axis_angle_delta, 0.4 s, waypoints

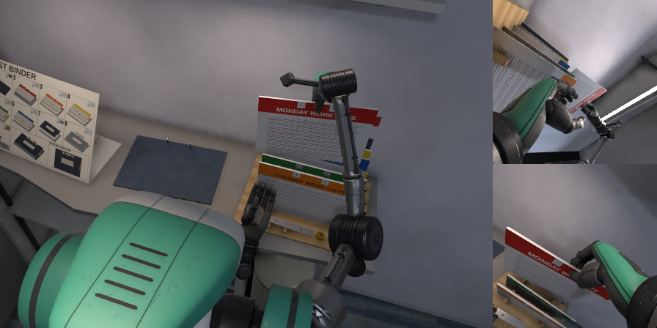R 609 -176 1271, 11 1 -99, 99 10 11, 0, tips 14 40 124, 23 54 125, 6 54 126, -10 43 56, -22 41 51. L 457 -72 1059, 17 -13 98, -98 -6 16, 42, tips 15 -18 124, 21 -75 126, 4 -75 125, -12 -76 122, -27 -78 109. Base. Camera -248 -171 2050, 62 12 -77, 25 -97 5

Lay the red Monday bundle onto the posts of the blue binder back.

right position: -5.1 4.4 3.3; rotation: -0.42 0.57 -0.71 6.8; thumb: 0.3 3.6 -2.0; index: -0.3 -1.6 -0.8; middle: -0.1 -1.8 -1.1; ring: 0.0 0.0 0.0; little: 0.0 0.0 0.0
left position: 0.0 0.0 0.0; thumb: 0.0 0.0 0.0; index: 0.0 0.0 0.0; middle: 0.0 0.0 0.0; ring: 0.0 0.0 0.0; little: 0.0 0.0 0.0
